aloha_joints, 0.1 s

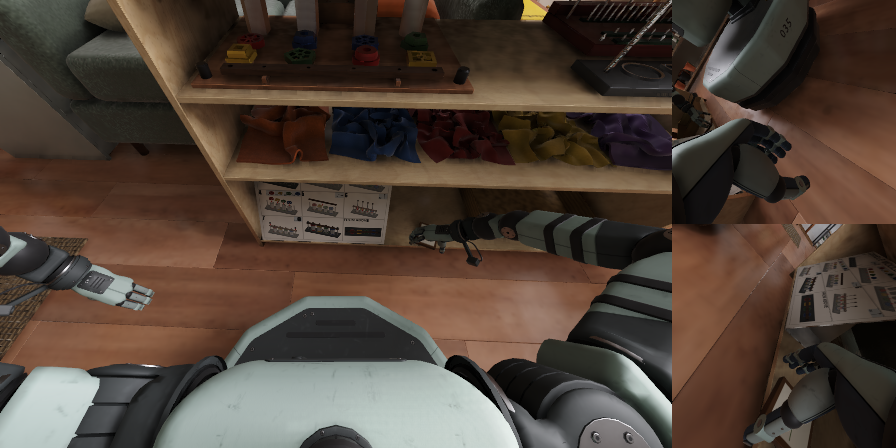R joints 104 60 33 94 11 -22 -118, 458 -299 80, 4 -2 -100, 39 92 0, 81, tips 12 -11 103, 18 88 105, 4 90 105, -11 90 102. L joints -6 131 140 111 30 -51 -172, 250 468 217, 5 17 -98, 26 95 18, 36, tips 13 -15 104, 17 -64 105, 3 -64 105, -11 -64 102. Torso joints 22. Base. Head 0 57. Camera 121 0 741, 54 0 -84, 0 -100 0
[-0.108, 2.282, 2.452, 1.931, 0.530, -0.883, -3.008, 0.45, 0.013, -0.015, 0.104, 0.017, -0.064, 0.105, 0.003, -0.064, 0.105, -0.011, -0.064, 0.102, 1.819, 1.039, 0.578, 1.645, 0.197, -0.377, -2.054, 1.00, 0.012, -0.011, 0.103, 0.018, 0.088, 0.105, 0.004, 0.090, 0.105, -0.011, 0.090, 0.102, 0.022, 0.000, 0.000, 0.000, -0.002, 0.999]

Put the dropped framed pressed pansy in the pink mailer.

[-0.107, 2.282, 2.451, 1.931, 0.529, -0.883, -3.008, 0.45, 0.013, -0.015, 0.104, 0.017, -0.064, 0.105, 0.004, -0.064, 0.105, -0.011, -0.064, 0.103, 1.764, 0.980, 0.600, 1.519, 0.160, -0.448, -2.032, 1.00, 0.012, -0.011, 0.103, 0.018, 0.089, 0.104, 0.004, 0.090, 0.105, -0.011, 0.090, 0.102, 0.022, 0.000, 0.000, 0.000, -0.002, 0.998]
